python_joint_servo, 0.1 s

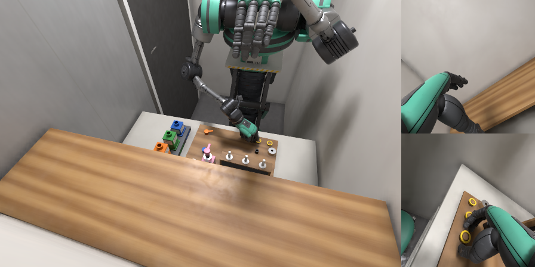R joints 20 22 -51 101 47 -62 -32, 344 42 24, -1 0 -100, 18 98 0, 34, tips 15 22 125, 24 71 125, 6 72 125, -10 40 66, -21 39 60. L joints 96 8 -48 83 25 -96 46, 582 2 624, 50 0 -87, -87 0 -50, 96, tips 15 12 123, 21 -106 124, 4 -106 125, -13 -107 122, -28 -104 102. Torso joints 354. Base. Camera 980 46 855, -57 -23 -78, -28 96 -8
right.servo_j([0.348, 0.392, -0.890, 1.760, 0.823, -1.091, -0.559])
right.gripper.move(0.034)
right.move_thumb(0.015, 0.022, 0.125)
right.move_index(0.024, 0.071, 0.125)
right.move_middle(0.006, 0.072, 0.125)
right.move_ring(-0.010, 0.040, 0.066)
right.move_little(-0.021, 0.039, 0.060)
left.servo_j([1.676, 0.148, -0.834, 1.455, 0.444, -1.684, 0.798])
left.gripper.move(0.096)
left.move_thumb(0.015, 0.012, 0.123)
left.move_index(0.021, -0.106, 0.124)
left.move_middle(0.004, -0.106, 0.125)
left.move_ring(-0.013, -0.107, 0.122)
left.move_little(-0.028, -0.104, 0.102)
torso.move(0.354)
base.move(0.000, 0.000, 0.000)

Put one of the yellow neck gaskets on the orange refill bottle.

right.servo_j([0.348, 0.392, -0.891, 1.758, 0.824, -1.089, -0.561])
right.gripper.move(0.031)
right.move_thumb(0.015, 0.026, 0.125)
right.move_index(0.024, 0.068, 0.125)
right.move_middle(0.006, 0.070, 0.125)
right.move_ring(-0.011, 0.040, 0.066)
